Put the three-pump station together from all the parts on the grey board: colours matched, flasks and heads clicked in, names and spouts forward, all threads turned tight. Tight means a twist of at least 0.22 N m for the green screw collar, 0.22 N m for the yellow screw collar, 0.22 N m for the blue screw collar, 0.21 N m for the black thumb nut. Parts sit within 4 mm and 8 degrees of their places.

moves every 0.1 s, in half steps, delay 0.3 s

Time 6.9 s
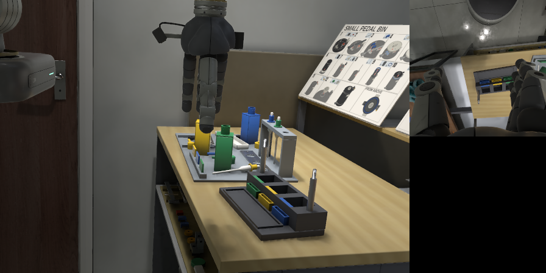C514 R505539453500600500493500600152t500408676i530590678m500590678r470590678e431408476

hold
B500500502
B500500507
B500500514
B501500521
R500500502 B501500528
B501500534
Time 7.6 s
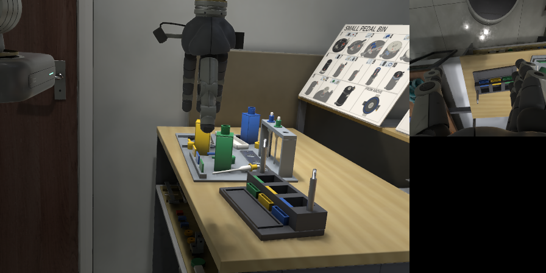C514 R505539456500600500491500600152t500408676i530590678m500590678r470590678e431408477

B501500540
B501500546
R500500502 B501500552
B501500557
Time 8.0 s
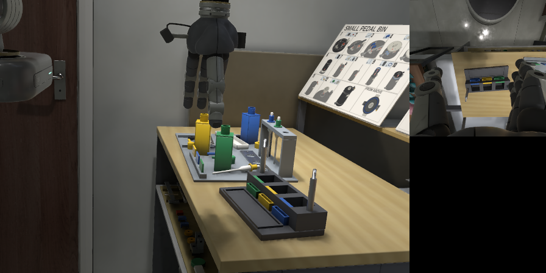C514 R507539470500600500481500598152t500408676i530590678m500590678r470590678e431408483

B501500561
B501500566
B502500570
B502500573
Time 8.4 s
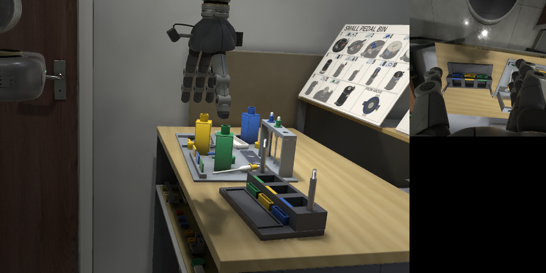C514 R507539493500600500465500594152t500408676i530590678m500590678r470590678e430408493

B502500577
R498500500 B502500579
B502500581
B501500582
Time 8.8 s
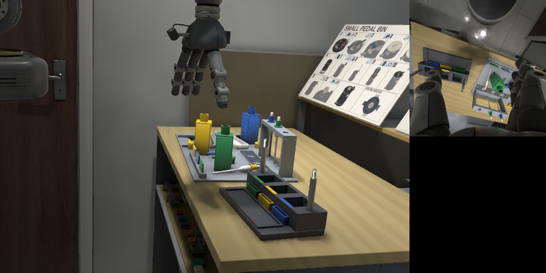C514 R501539522500600500445500583152t500408676i530590678m500590678r470590678e426408505

B502500584
B502500584
B502500583
B502500582
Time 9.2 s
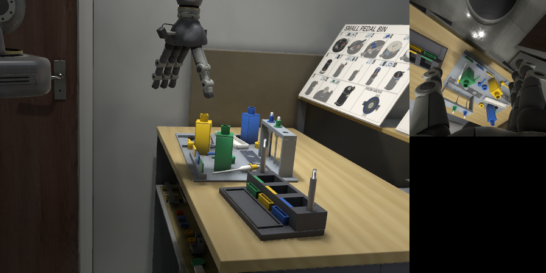C514 R487539552500600500426500567152t500408676i530590678m500590678r470590678e418408517

B502500581
B502500580
B502500577
B501500573
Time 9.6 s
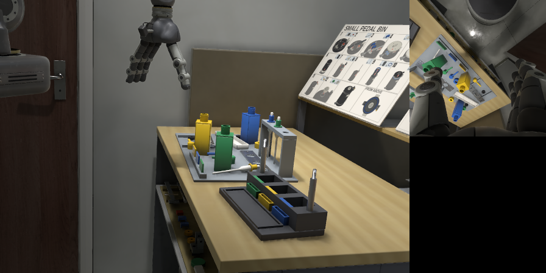C514 R465539578500600500411500546152t500408676i530590678m500590678r470590678e408408527

B501500569
B502500565
B502500561
B501500556
